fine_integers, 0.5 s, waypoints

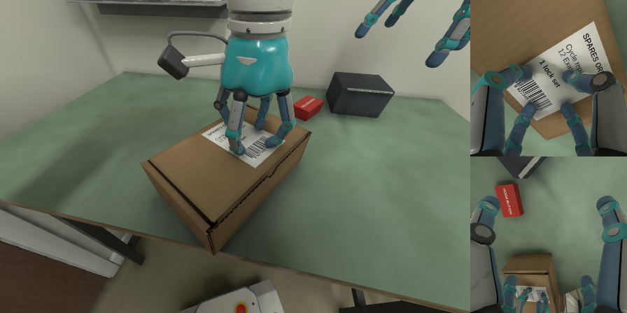R 377 -359 1004, 15 2 -99, -90 41 -13, 126, tips 0 -71 123, 71 0 124, 0 71 124, -70 0 124. L 344 -101 899, -1 -1 -100, 71 70 -1, 46, tips 0 29 123, 33 0 124, 0 -30 123, -30 0 123. Base. Head -16 46. Camera 153 -22 1062, 67 -19 -72, -27 -96 0
37747,-35879,100401,-16341,25155,-996,12610,0,-7142,12348,7134,0,12358,0,7143,12373,-7012,0,12378,34423,-10118,89924,-12087,-28913,178,4572,0,2920,12339,3318,0,12386,0,-2992,12344,-2967,0,12329,0,0,0,-2784,8037

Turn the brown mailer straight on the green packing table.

39701,-32494,97665,-16832,24462,373,11223,0,-6613,12466,6451,0,12570,0,6377,12574,-6290,0,12561,34041,-8940,92268,-14890,-28297,-149,6464,0,3606,12341,3569,0,12353,0,-4020,12369,-3588,0,12331,-16,0,-4,-2764,8038
